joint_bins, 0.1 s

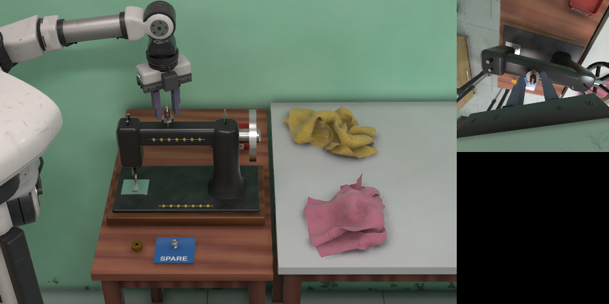R joints -56 107 79 107 71 95 -113, 700 0 260, -1 0 -100, 87 -50 0, 32. Torso joints 610. Camera -379 -927 1212, 65 46 -60, 56 -83 -2

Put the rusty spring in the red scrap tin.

128 128 128 128 128 128 128 22 128
